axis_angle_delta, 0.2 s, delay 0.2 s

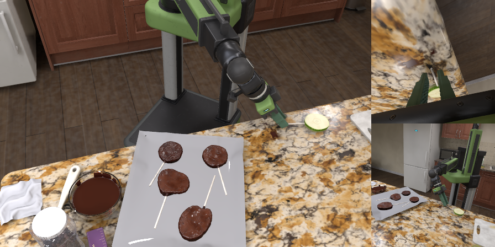R 386 565 28, -32 52 -80, -85 -53 0, 21. Camera 1244 687 867, -60 -33 -73, -48 88 0

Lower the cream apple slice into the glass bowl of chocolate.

position: -0.4 0.7 -1.1; rotation: -0.85 -0.50 0.16 4.4
